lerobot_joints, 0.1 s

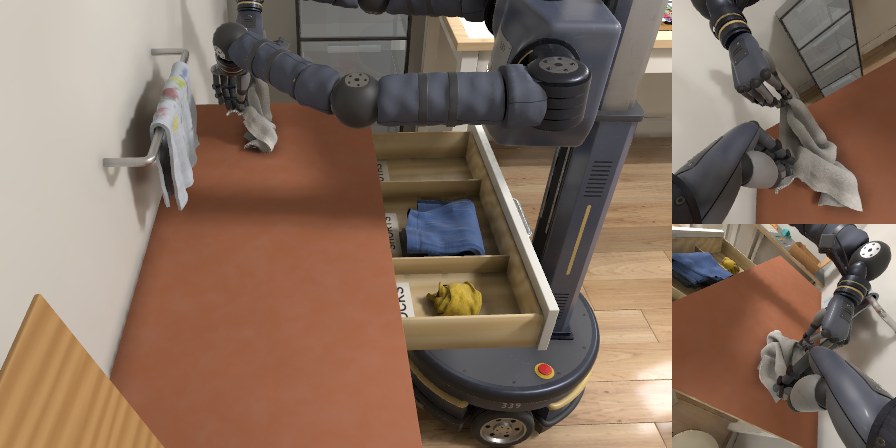R joints 78 30 -57 51 100 -93 -71, 641 -209 858, 0 0 -100, -2 100 0, 0, tips 13 46 123, 22 47 125, 1 53 128, -13 47 122, -27 49 109. L joints 86 3 -79 45 101 -63 -38, 662 -70 845, 1 -1 -100, -27 96 -1, 0, tips 14 -41 124, 23 -53 127, 2 -51 126, -13 -47 122, -28 -49 110. Torso joints 538. Base. Camera 406 1213 1550, 2 -77 -63, -100 -3 0
{"right_j1.pos": 78.1, "right_j2.pos": 29.8, "right_j3.pos": -57.0, "right_j4.pos": 51.2, "right_j5.pos": 100.1, "right_j6.pos": -92.7, "right_j7.pos": -70.5, "right_grip.pos": 0, "right_thumb_x.pos": 12.9, "right_thumb_y.pos": 45.5, "right_thumb_z.pos": 123.1, "right_index_x.pos": 21.7, "right_index_y.pos": 47.0, "right_index_z.pos": 124.6, "right_middle_x.pos": 1.1, "right_middle_y.pos": 53.4, "right_middle_z.pos": 127.7, "right_ring_x.pos": -12.7, "right_ring_y.pos": 47.1, "right_ring_z.pos": 122.0, "right_little_x.pos": -27.2, "right_little_y.pos": 49.0, "right_little_z.pos": 109.3, "left_j1.pos": 86.0, "left_j2.pos": 3.5, "left_j3.pos": -79.3, "left_j4.pos": 45.4, "left_j5.pos": 101.3, "left_j6.pos": -63.1, "left_j7.pos": -37.7, "left_grip.pos": 0, "left_thumb_x.pos": 13.8, "left_thumb_y.pos": -41.4, "left_thumb_z.pos": 124.5, "left_index_x.pos": 22.7, "left_index_y.pos": -53.1, "left_index_z.pos": 126.5, "left_middle_x.pos": 1.8, "left_middle_y.pos": -51.4, "left_middle_z.pos": 126.2, "left_ring_x.pos": -12.5, "left_ring_y.pos": -46.9, "left_ring_z.pos": 121.8, "left_little_x.pos": -28.0, "left_little_y.pos": -48.9, "left_little_z.pos": 109.6, "t1.pos": 537.9, "forward.pos": 0.0, "left.pos": 0.0, "turn_left.pos": 0.0}

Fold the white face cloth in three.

{"right_j1.pos": 78.4, "right_j2.pos": 29.7, "right_j3.pos": -56.9, "right_j4.pos": 51.2, "right_j5.pos": 100.1, "right_j6.pos": -93.1, "right_j7.pos": -70.5, "right_grip.pos": 0, "right_thumb_x.pos": 21.0, "right_thumb_y.pos": 82.6, "right_thumb_z.pos": 100.3, "right_index_x.pos": 18.5, "right_index_y.pos": 25.7, "right_index_z.pos": 112.8, "right_middle_x.pos": 5.7, "right_middle_y.pos": 35.6, "right_middle_z.pos": 118.0, "right_ring_x.pos": -12.6, "right_ring_y.pos": 47.6, "right_ring_z.pos": 121.9, "right_little_x.pos": -27.1, "right_little_y.pos": 49.0, "right_little_z.pos": 109.3, "left_j1.pos": 86.6, "left_j2.pos": 4.9, "left_j3.pos": -78.9, "left_j4.pos": 47.7, "left_j5.pos": 102.0, "left_j6.pos": -65.4, "left_j7.pos": -37.5, "left_grip.pos": 0, "left_thumb_x.pos": 20.5, "left_thumb_y.pos": -82.7, "left_thumb_z.pos": 99.8, "left_index_x.pos": 18.3, "left_index_y.pos": -25.8, "left_index_z.pos": 113.1, "left_middle_x.pos": 4.9, "left_middle_y.pos": -37.9, "left_middle_z.pos": 118.9, "left_ring_x.pos": -12.5, "left_ring_y.pos": -46.8, "left_ring_z.pos": 121.8, "left_little_x.pos": -27.7, "left_little_y.pos": -49.6, "left_little_z.pos": 109.6, "t1.pos": 537.9, "forward.pos": -0.1, "left.pos": 0.0, "turn_left.pos": 0.0}
